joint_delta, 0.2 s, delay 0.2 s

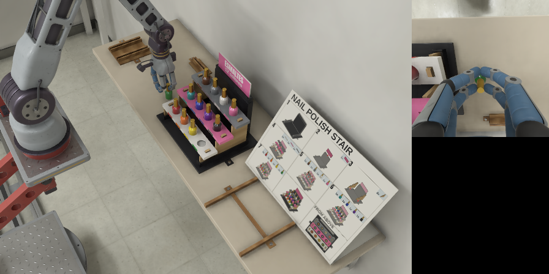R joints -3 28 123 0 29 -86, 713 24 65, 0 0 -100, 2 100 0, 0, tips 18 -6 146, 18 7 146, -18 13 147, -18 -13 147. Torso joints 453. Base. Camera 186 -1072 1215, 35 54 -77, 84 -54 1

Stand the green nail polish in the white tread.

R510454511500535490500t500503499i500497498m500493498r500506498
